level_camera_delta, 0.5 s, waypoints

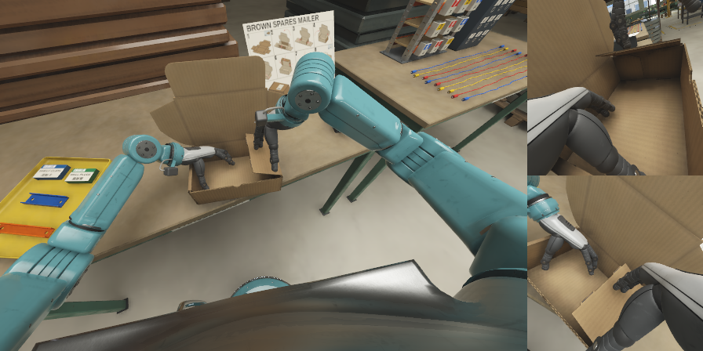R 4 359 313, -10 95 -29, -38 23 90, 96, tips 15 -12 123, 22 98 126, 4 106 125. L -146 473 328, 36 91 -18, -58 7 -81, 96, tips 17 14 122, 21 -106 124, 4 -107 125. Base. Head -10 56. Camera 1311, 0 83 56, 100 0 0

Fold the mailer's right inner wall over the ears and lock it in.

R494526504502486463500t500501501i500507498m500500500 L500516497498499500495t492493501i500500501m497511502 B500500500
